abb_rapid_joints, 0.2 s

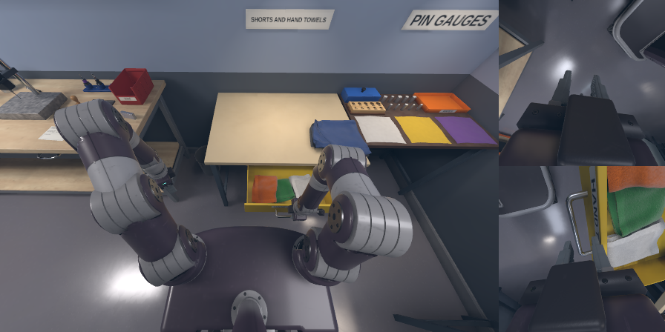R joints 10 11 85 91 -7 -17 -93, 285 -221 767, 18 0 -98, 98 0 18, 37. L joints 30 32 17 111 0 19 -90, 366 365 898, 1 0 -100, -87 -50 -1, 40. Torso joints 731. Base. Head 0 56. Camera 12 1 1594, 56 0 -83, 0 -100 0
T_ROB_R: MoveAbsJ [10.2,10.9,84.8,91.1,-6.7,-17.1,-93.3], vmax, fine, tool0;
T_ROB_R: g_MoveTo 36.8;
T_ROB_L: MoveAbsJ [29.9,32.0,17.4,111.3,0.0,18.7,-90.1], vmax, fine, tool0;
T_ROB_L: g_MoveTo 39.7;
Set_torso [730.6];
Set_base [0.0,0.0,0.0];
Set_head [0.1,56.1];

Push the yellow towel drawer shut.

T_ROB_R: MoveAbsJ [10.3,20.1,83.2,88.0,-5.5,-22.1,-94.8], vmax, fine, tool0;
T_ROB_L: MoveAbsJ [29.9,32.9,16.3,111.9,0.0,18.3,-90.1], vmax, fine, tool0;
Set_torso [732.4];
